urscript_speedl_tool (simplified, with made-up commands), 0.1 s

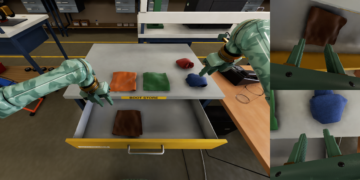R 343 319 389, 0 95 31, 98 -5 18, 34. L -139 418 283, 27 96 2, 96 -27 0, 40. Base. Head 0 49. Camera 1261, 0 75 66, 100 0 0

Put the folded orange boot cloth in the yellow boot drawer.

right: speedl(in_tool([0.000, 0.000, 0.000, 0.00, 0.00, 0.00]), a=5)
right: rq_move(177)
left: speedl(in_tool([0.115, 0.122, -0.076, 0.37, 0.12, 0.00]), a=5)
left: rq_move(162)
set_base([0.000, 0.000, 0.00])
set_head([0.00, 0.00])
